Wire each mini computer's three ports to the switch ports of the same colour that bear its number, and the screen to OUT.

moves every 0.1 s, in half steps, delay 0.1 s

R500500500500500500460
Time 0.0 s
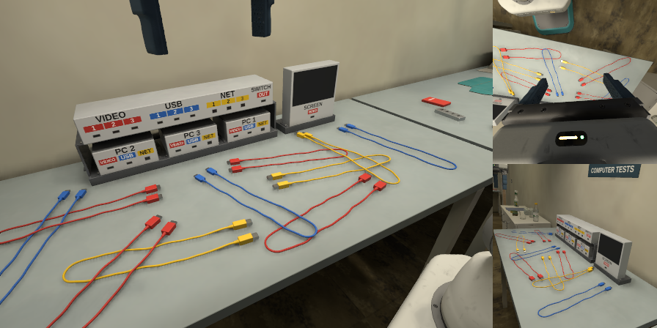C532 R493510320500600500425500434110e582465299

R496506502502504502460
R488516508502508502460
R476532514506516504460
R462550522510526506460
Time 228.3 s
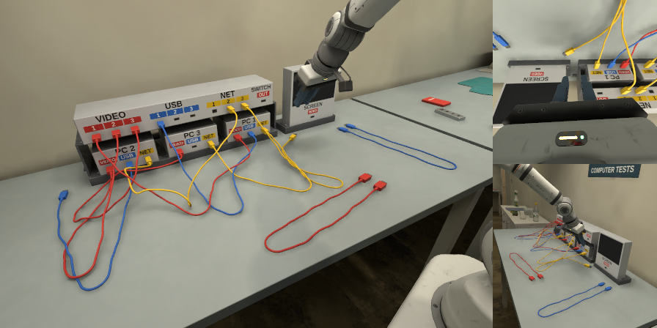C532 R541570441472584545415500447024e575472336

R604528537500494498500
R604528535500494498500
R604526535500494498500
R604528537500494500500
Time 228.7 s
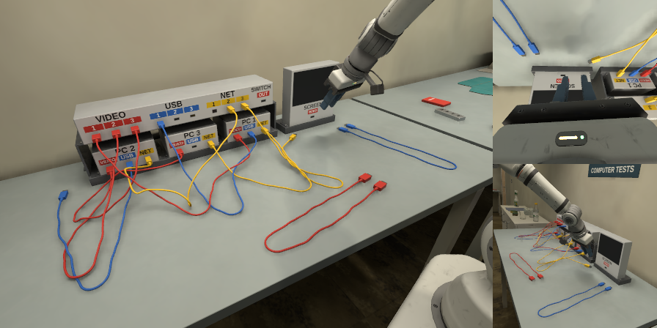C532 R562575448470585544418500443024e582475343

R600530538500494498500
R590538536500494498500
R574544532500494500500
R544546522
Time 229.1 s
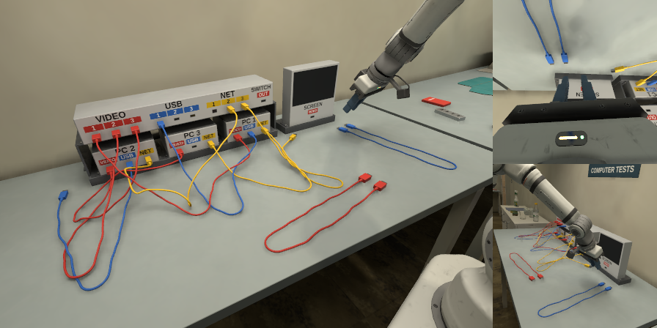C532 R581582455468585542420500440024e590480352

R516540512
R500526504
hold
hold
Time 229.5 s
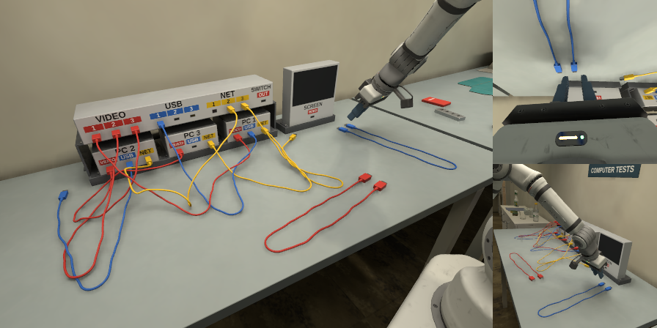C532 R585589457467585542421500439024e593485358

R500500500
hold
hold
hold
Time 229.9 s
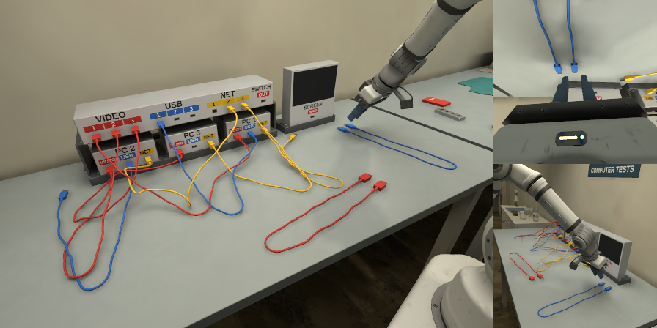C532 R585589458467585542421500439024e593485359

R496508506
R490518514500502498500
R482530522500504498500
R480536524
R484538518500502500500
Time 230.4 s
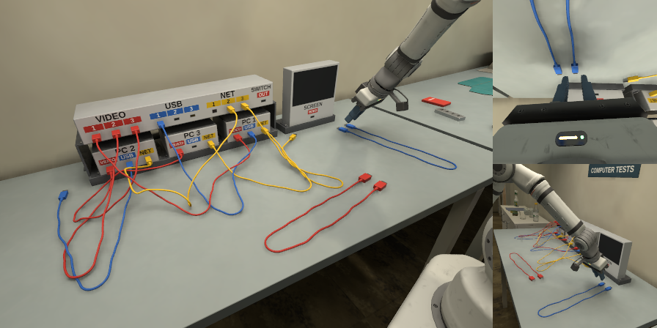C532 R583592460469585542420500440024e592487361

R492536510
R498530502
R500524500
R500514500
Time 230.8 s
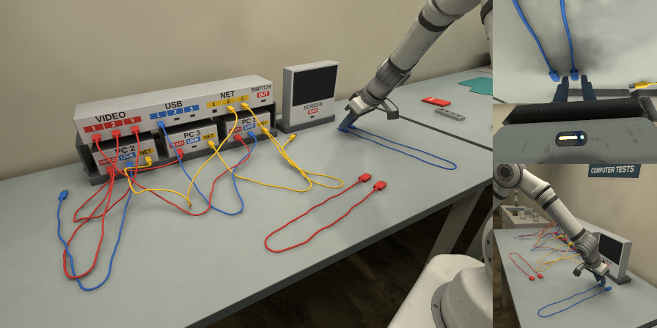C532 R581600463469585543420501441024e591491366

hold
hold
R500500500500500500476
hold
hold
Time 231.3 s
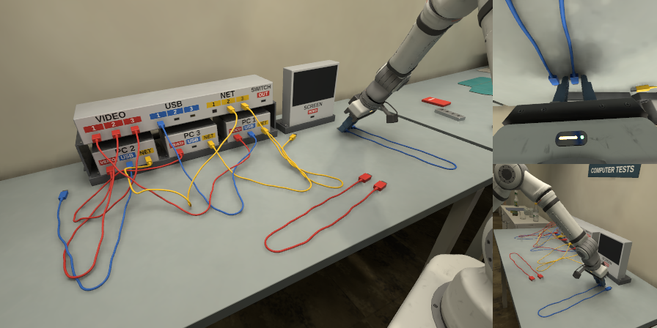C532 R581601463469585543420500441024e591492367

R500498500
hold
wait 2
R502482498
R502462498
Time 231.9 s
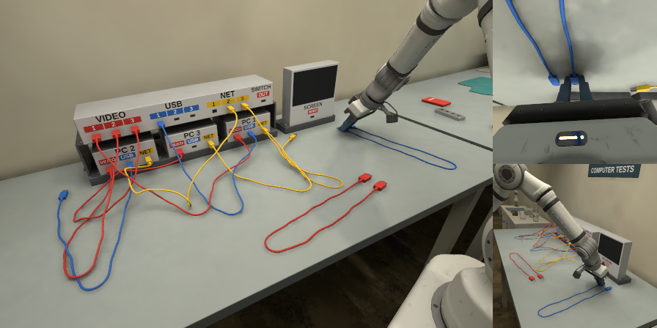C532 R581601463469585543420500441015e591492367

R502438496
R502424496
R502408498
R496400496
